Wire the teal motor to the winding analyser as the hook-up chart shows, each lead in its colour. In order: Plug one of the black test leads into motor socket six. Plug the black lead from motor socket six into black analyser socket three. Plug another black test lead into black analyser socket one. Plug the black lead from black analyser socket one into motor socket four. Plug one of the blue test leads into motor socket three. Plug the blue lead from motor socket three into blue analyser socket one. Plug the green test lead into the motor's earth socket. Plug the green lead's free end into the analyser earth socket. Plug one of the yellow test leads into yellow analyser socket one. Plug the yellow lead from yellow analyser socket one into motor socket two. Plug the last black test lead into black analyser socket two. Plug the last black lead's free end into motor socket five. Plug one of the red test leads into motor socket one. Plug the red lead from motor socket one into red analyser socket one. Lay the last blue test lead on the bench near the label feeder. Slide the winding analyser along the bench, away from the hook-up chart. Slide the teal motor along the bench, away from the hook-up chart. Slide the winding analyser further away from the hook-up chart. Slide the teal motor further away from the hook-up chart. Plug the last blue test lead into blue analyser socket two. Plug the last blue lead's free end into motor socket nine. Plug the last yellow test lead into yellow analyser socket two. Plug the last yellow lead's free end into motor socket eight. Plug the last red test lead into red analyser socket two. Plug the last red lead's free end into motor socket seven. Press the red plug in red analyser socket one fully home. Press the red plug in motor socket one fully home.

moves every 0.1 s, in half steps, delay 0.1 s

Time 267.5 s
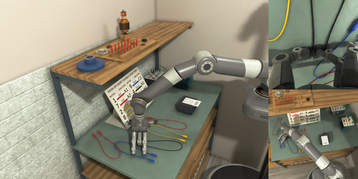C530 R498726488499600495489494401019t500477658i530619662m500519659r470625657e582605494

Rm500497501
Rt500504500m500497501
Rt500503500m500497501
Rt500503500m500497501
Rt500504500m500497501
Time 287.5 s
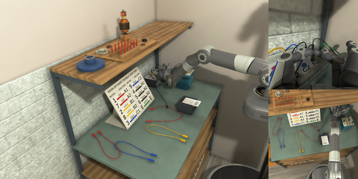C530 R544697684469506595595500531000t500488659i530611667m500509662r470614666e609622566

R501508499t500503499m500495498r500501499
R501500499t500499500i500501499m500501500r500504497
R500498500t500498500m500502500
Rt500496500m500504500
R500494503t500495500m500505500
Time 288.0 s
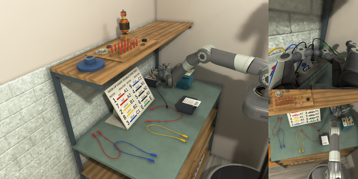C530 R544697684469507595595500531000t500487660i530610667m500510662r470613666e609621566

R500490503t500491499i500507496m500509499r500505496
Rt500495498i500508494m500506498r500508494
R500496500i500509493r500508494
Ri500508494r500506495
Rr500504497
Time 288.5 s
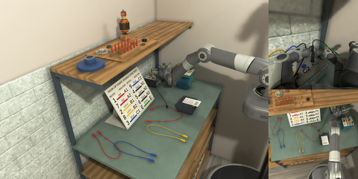C530 R544696684469507595595500531015t500480658i530619661m500518660r470621660e609620566

Rt500505500i500504497m500495500r500503498
hold
Rm500495500
Rt500504500m500495500
Rt500503500m500495500
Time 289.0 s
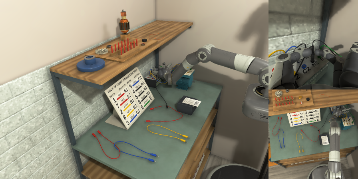C530 R544696684469507595595500531007t500484658i530624658m500514660r470625657e609620566

Rt500504500m500495500
R500502500t500504500m500496500
R500508500t500504500m500495500
R501514499t500504500m500498500
R501520499t500503497i500501499m500494496
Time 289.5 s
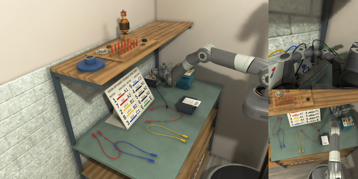C530 R544696684469507595595500531000t500488659i530624658m500509661r470624657e609621566

R500526497t500504497i500499501m500493496r500498501
R501530499i500498502m500491495r500497502
R502536496t500505497i500497502r500497503
R503538494t500506496i500497502m500490494
R505540493i500498502m500489494r500501499
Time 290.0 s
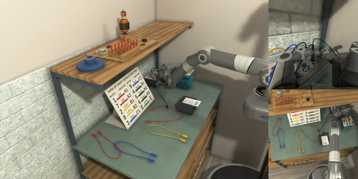C530 R543697684468505595595500532000t500488659i530620661m500509661r470617663e609624566

R502538493t500507496i500494504
R499532496i500493505m500488493
R500532500t500508495i500495503m500487492r500501499
R501532501i500496503m500486492
R504532502
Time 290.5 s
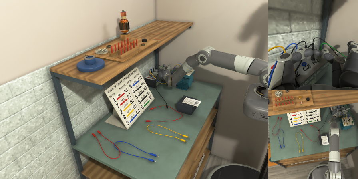C530 R543698684469505595595501531000t500488659i530613666m500509661r470614666e609624566

R507530499t500509495i500497502m500485491r500502498
R504520499
R501512499t500510494i500497502m500483490r500502498
R501510499
Rt500511493i500497502m500482489r500504497
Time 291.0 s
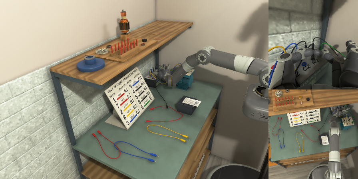C530 R544698684468506595595501532000t500488659i530609668m500509661r470611668e609623566

R501508499
Rt500512492i500497502m500481487r500504497
Ri500498501r500505497
R501504499t500507494i500503498m500487491r500505496
R500500500t500499498i500513491m500499496r500509493
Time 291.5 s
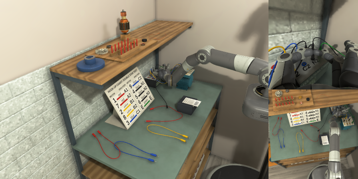C530 R544698684469506595595501531000t500488659i530606671m500509661r470613667e609622566

R500498500t500493499i500518487m500507498r500509492
Rt500492500m500509499r500509492
R500490500t500493500m500509500
R500484503t500497500m500505501r500505496
R500486503i500501499m500501501
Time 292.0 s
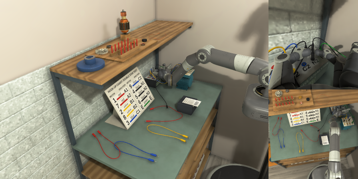C530 R544697684469507595595500531014t500481658i530624658m500517660r470620661e609620566

Rr500505496
Rm500499500r500502498
hold
Rt500497500m500503499r500501499
R500496500m500503500
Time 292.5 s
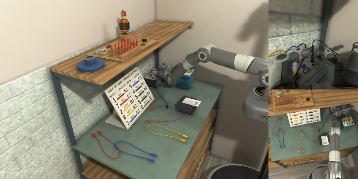C530 R544696684469507595595500531014t500480658i530624657m500518660r470623659e609620566

R500494500r500503497
hold
hold
hold
R501500499
R503494492
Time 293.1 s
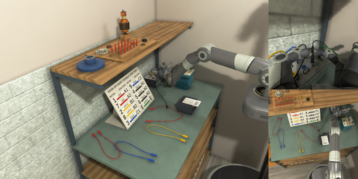C530 R544695684469507595595500531020t500477658i530624657m500520660r470622659e610619566

R505486482
R510474469
R513464458
R515456448e495430474
R517454441500498500500
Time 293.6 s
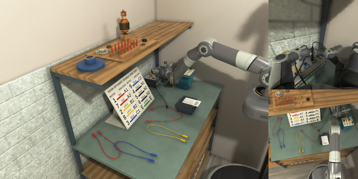C530 R547687675468507595595500532020t500477658i530624657m500520660r470622659e609605562

R510458442496496498500
R498466445489494497500
R479468435480486494500
R464470425473478492500
R459474423471474489500
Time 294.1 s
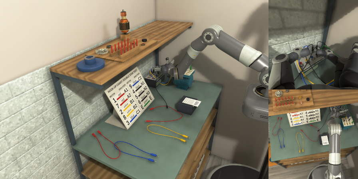C530 R545679659461518590592501540020t500477658i530624657m500520660r470622659e612588556

R459484429469470487500
R459494432469468487500
R465502435471466486500
R472512434471466483500
R483524434470468479500
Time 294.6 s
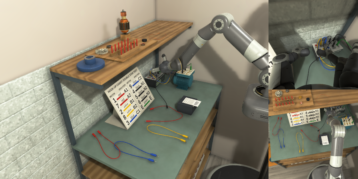C530 R534677639442546568577505563020t500477658i530624657m500520660r470622659e622571551

R496536433470470476500
R507546434470472476500
R518556434471478472500
R528566433473486471500
R534572431474496469500
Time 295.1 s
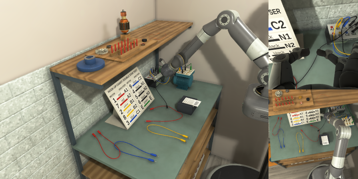C530 R537692618446576536562508578020t500477658i530624657m500520660r470622659e630567555

R538572435479506468500
R536562442480514469500
R532552446481524471500
R528540450484534471500e424516423
R522530450484542471500e425522422
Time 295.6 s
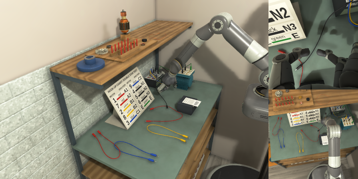C530 R546708603470592527574504567020t500477658i530624657m500520660r470622659e617569544

R516518455481548474500e432530429
R506512462481550477500e444538448
R501516475482538481500e461540479
R499520487486522488500
R499514499493510495500
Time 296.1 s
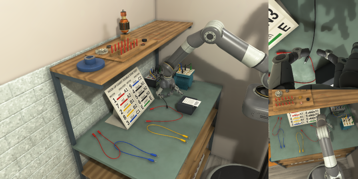C530 R550714592499599516594495533020t500477658i530624657m500520660r470622659e601578530

hold
R500500497499500499500
R499500499
hold
hold
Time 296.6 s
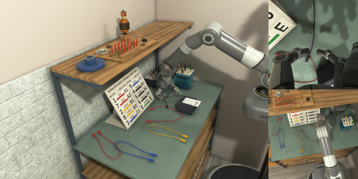C530 R550715592501599514595495532020t500477658i530624657m500520660r470622659e600579530

hold
R498522510
R496544517
R498548515
R500540511
R501530504
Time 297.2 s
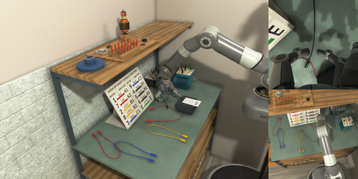C530 R549722595501599514595495532020t500477658i530624657m500520660r470622659e598585533

R499522501
R499512501
hold
Rt500499501
hold
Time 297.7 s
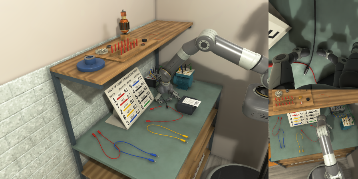C530 R549727596500599514595495532020t500478657i530624657m500520660r470622659e597589535

Rt500504501m500496500r500503497
Rm500495500
Rm500495500
Rt500503501m500495500r500503497
Rt500503501m500495500
Rm500495500
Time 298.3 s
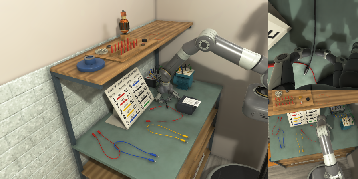C530 R549727596500599514595495532009t500482657i530624657m500514660r470621660e597589535

Rt500503500m500495500
Rt500504500m500495500
Rt500504500m500495500
Rt500504501m500495500
Rt500504501m500495500
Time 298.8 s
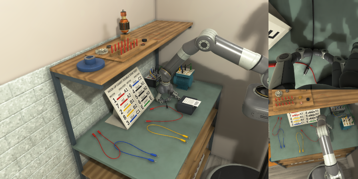C530 R549727596500599514595495532000t500487658i530624657m500508661r470621660e597589535

Rt500504500
Rt500506496i500497502m500489493r500502498
Rt500512492i500493506m500479486r500499501
Rt500517488i500493506m500472479r500495504
Ri500492506r500493506
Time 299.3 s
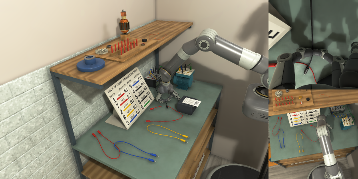C530 R549727596500599514595495532000t500488658i530619662m500507661r470619662e597589535

Ri500492506r500492506
Ri500492506r500492506
Ri500492505r500493505
Ri500492505
Ri500492505r500494504
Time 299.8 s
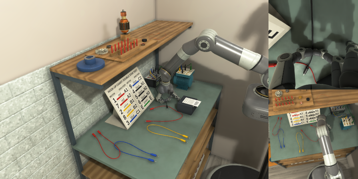C530 R549727596501599515595494532000t500488658i530607670m500506661r470614666e596589534

R500496503500498503500i500492505r500494504
R501488507500494503500i500493504
R502484520500486503500i500496502
R506486533500480503500i500498501
R510492543500474503500i500498501
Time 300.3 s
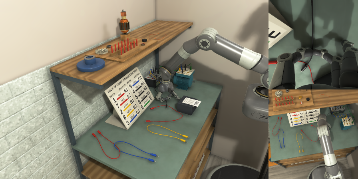C530 R549724599500599515592494539000t500488658i530599675m500506661r470604673e598588536

R511498544499470501500
R512504546500470500500
R511510544501472501500
R507514537500476503500
R506514530499480501500i500499500
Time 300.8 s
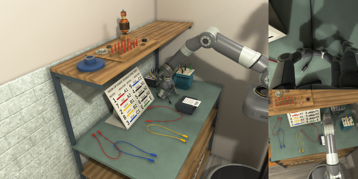C530 R552725612495599514577494564000t500488658i530597676m500506661r470605672e605589548

R505512517
R501510507500496503500i500499500
Ri500498500
hold
Ri500499500m500474480r500503498
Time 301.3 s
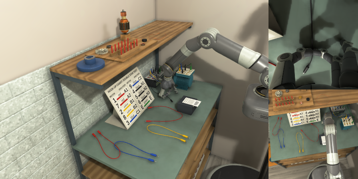C530 R553726614496599515574493567000t500488658i530595676m500506661r470606671e605591549

Rt500511492i500508496m500482486
Rt500499498i500517491m500500495r500516487
Rt500491499i500522487m500512499r500512491
Rt500489500i500517489m500514500r500516487
Rt500489501i500513490m500514502r500512489
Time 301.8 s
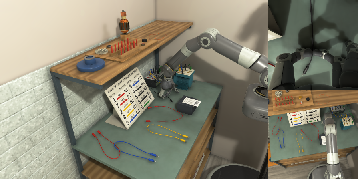C530 R553727614495599514574494567010t500482657i530615665m500515659r470617663e605591551

R500498497499500501500t500494501i500509493m500507501
Rt500498500m500502500r500505496
R500498500i500504497m500499500r500505495
R500486500r500504497
R500468500r500501499
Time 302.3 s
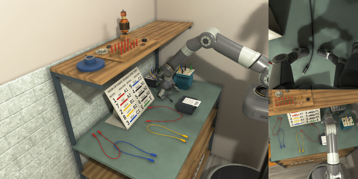C530 R553726614494599514574495567021t500477657i530624657m500521660r470625657e606591551

R500446500r500499501
R500436500
R500456500r500501499
hold
hold
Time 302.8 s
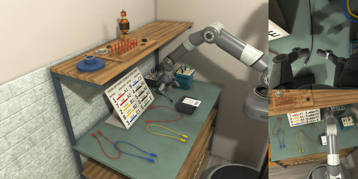C530 R553714614494599514574495567021t500477658i530625657m500520660r470623659e609583548

hold
hold
R510500475494516497500
R520500451492532494500e494484479
R524500443492536494500e494482476
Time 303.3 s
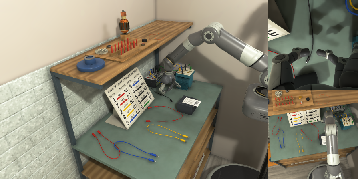C530 R555714609498599511581495558021t500477658i530625657m500520660r470623658e608581546

R526500443489534494500e493486474
R525502444488534492500e493488474
R523502449489534494500
R514502468493520495500
R506500489497506497500
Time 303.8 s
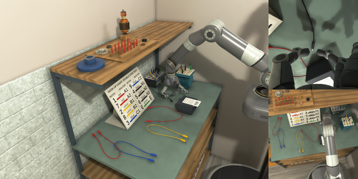C530 R561714595504600502595495532021t500477658i530625657m500520660r470623658e606578540

hold
hold
R500522508500504500500
R498544515500510500500
R498550515500510500500
